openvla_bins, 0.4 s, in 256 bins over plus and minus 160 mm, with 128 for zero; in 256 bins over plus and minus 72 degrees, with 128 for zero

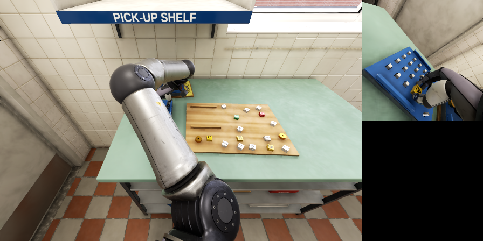R -80 -65 658, 0 71 70, -100 -4 4, 16, tips 12 26 104, 20 54 105, 5 54 105, -8 36 46. Base. Head -67 45. Camera 464, 0 -71 -70

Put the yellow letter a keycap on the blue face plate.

128 129 129 128 128 128 2 128 125 129 128 128 128 128 129 128 128 128 128 128 128 128 128 128
